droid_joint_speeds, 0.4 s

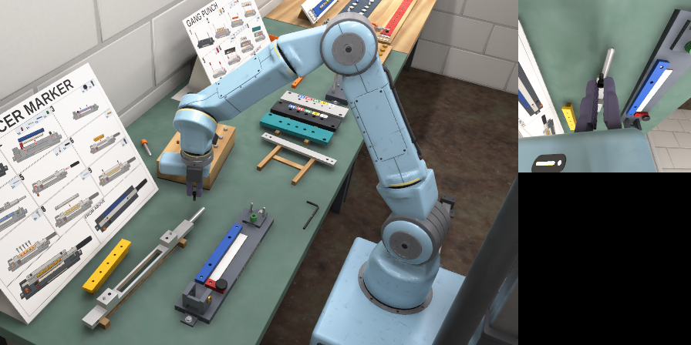R joints 9 28 27 107 -32 57 -101, 527 88 951, 0 -1 -100, -93 -37 0, 9. Torso joints 474. Base. Camera 85 862 1717, 28 -73 -62, -90 -42 9

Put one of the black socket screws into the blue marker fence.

[0.12, 0.02, 0.44, 0.21, -0.26, -0.08, -1.30, 1.00, 0.000, 0.000, 0.000, 0.000]
